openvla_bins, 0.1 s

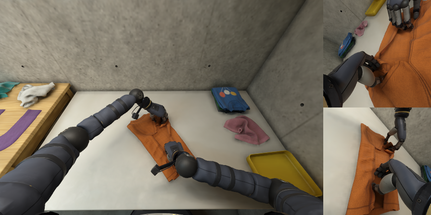R 39 243 626, 0 65 76, -26 -74 62, 26, tips 15 26 124, 21 67 126, 4 67 125, -12 68 122, -27 70 109. L -17 82 754, 4 59 80, -99 -11 13, 29, tips 15 -25 124, 21 -70 125, 4 -68 125, -13 -69 122, -28 -71 109. Base. Head 0 49. Camera 648, 0 -66 -75

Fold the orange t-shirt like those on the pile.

128 128 128 128 128 128 71 128 128 128 128 129 127 128 128 128 128 128 128 128 128 128 128 128 128 128 128 128 60 128 127 128 128 129 128 128 129 128 128 129 128 128 129 128 128 128 128 128 128
